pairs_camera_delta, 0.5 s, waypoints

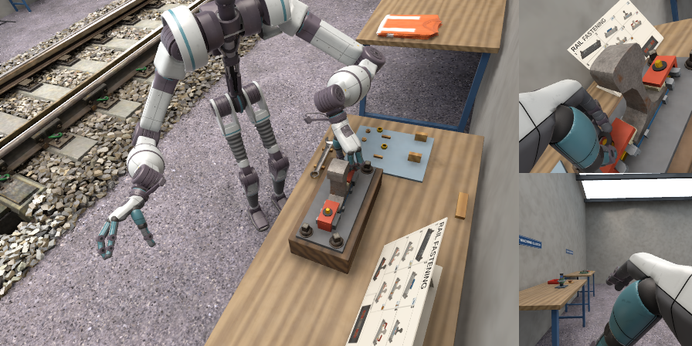R -411 236 1050, 25 96 -14, -70 8 -71, 119, tips 21 -14 152, 30 130 154, 6 130 155. L 324 -34 1231, 17 68 71, -51 -56 66, 24, tips 22 -35 153, 30 -78 155, 6 -82 154. Base. Camera 1112, -17 -68 -71

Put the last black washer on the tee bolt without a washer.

R: position x=+0 y=+0 z=+0 thumb thumb_x=+0 thumb_y=+0 thumb_z=+0 index index_x=+0 index_y=+0 index_z=+0 middle middle_x=+0 middle_y=+0 middle_z=+0 | L: position x=+2 y=+7 z=+6 rotation rx=-0.3 ry=-0.7 rz=+0.0 grip=-15 thumb thumb_x=+0 thumb_y=-7 thumb_z=-2 index index_x=+0 index_y=+4 index_z=-1 middle middle_x=+0 middle_y=+3 middle_z=-1
